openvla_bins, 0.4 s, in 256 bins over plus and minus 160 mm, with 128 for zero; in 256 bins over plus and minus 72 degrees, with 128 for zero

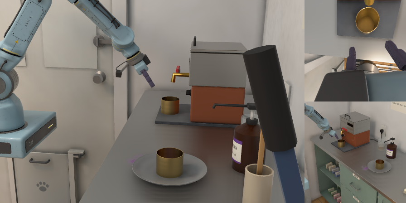R -12 -86 1463, 52 80 30, 13 28 -95, 65. Camera 456, 1 -96 -28

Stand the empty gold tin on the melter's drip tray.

119 123 126 128 128 128 255
